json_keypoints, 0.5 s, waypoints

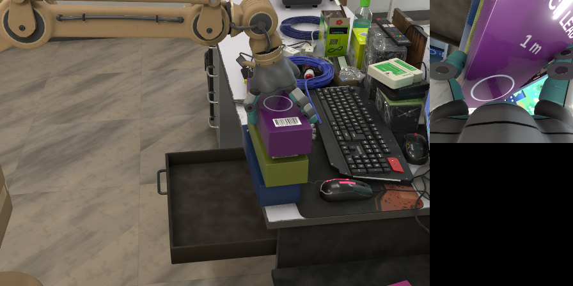R 860 -8 309, 28 1 -96, 96 4 28, 133, tips 0 -67 120, 80 46 112, -75 43 115. Camera 615 -986 886, 8 83 -56, 99 -11 -2
{"arm": {"points": [826.5, -9.4, 424.3, 786.4, -11.1, 287.8, 933.1, -4.3, 330.2], "thumb": [0.0, -66.9, 120.4], "index": [79.6, 46.0, 112.5], "middle": [-75.1, 43.4, 114.7]}}

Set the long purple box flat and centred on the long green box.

{"arm": {"points": [822.3, -13.2, 412.8, 788.7, -12.0, 275.9, 929.5, -7.4, 321.4], "thumb": [0.0, -32.9, 117.3], "index": [68.4, 39.4, 120.4], "middle": [-60.1, 34.9, 122.1]}}
